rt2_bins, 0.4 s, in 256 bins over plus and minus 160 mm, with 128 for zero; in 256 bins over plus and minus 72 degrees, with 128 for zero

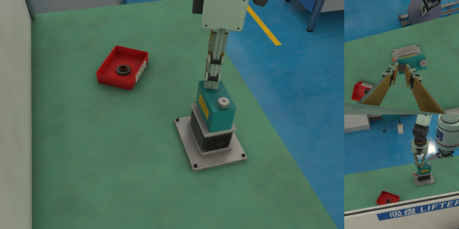R 592 403 200, 0 0 -100, -81 58 0, 24. Base. Camera 102 818 732, 58 -36 -73, -50 -87 3

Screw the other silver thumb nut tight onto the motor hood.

0 128 128 128 128 128 65 255 128 128 128
